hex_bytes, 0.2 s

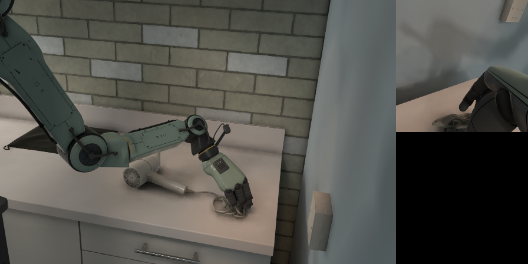R 162 630 1047, 38 91 19, 45 0 -89, 21, tips 20 28 149, 20 84 150, 8 52 90, -14 48 80. Camera 671, 2 37 93, 100 -4 0

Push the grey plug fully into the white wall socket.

7CF802862800800800D37800800800800800800800800800800800800
